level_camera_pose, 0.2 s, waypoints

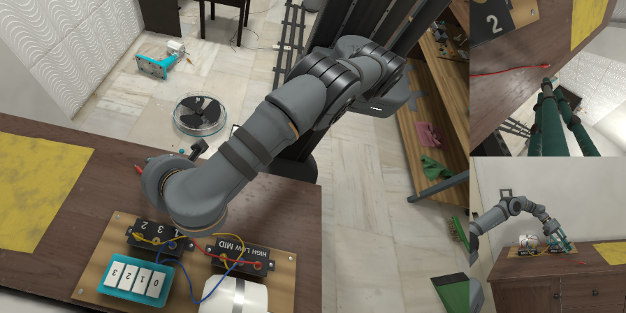R -160 499 254, -46 72 53, -89 -35 -30, 29. Camera 594, 8 85 51, 100 -9 0
R460625314454572553411465470029

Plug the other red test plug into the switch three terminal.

R456633315443562554418460459029
